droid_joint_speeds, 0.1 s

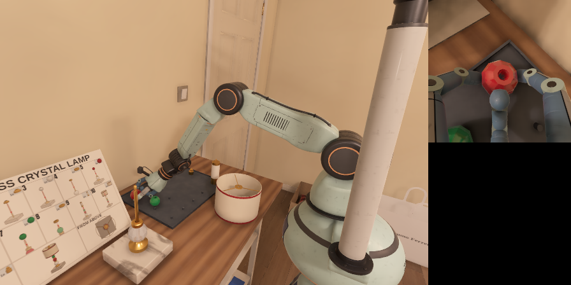R joints -4 63 83 112 23 -31, 696 142 15, 55 40 -73, 39 -90 -20, 42, tips 0 -35 136, 27 16 148, 18 -10 95. Torso joints 321. Base. Camera 13 726 612, 46 -81 -35, -86 -51 7

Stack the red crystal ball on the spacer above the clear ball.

[0.00, -0.01, 0.00, -0.02, 0.00, 0.02, 0.81, 0.000, 0.000, 0.000, 0.000, 0.000, 0.000, 0.000, 0.000, 0.000, 0.000, 0.000, 0.000, 0.00]
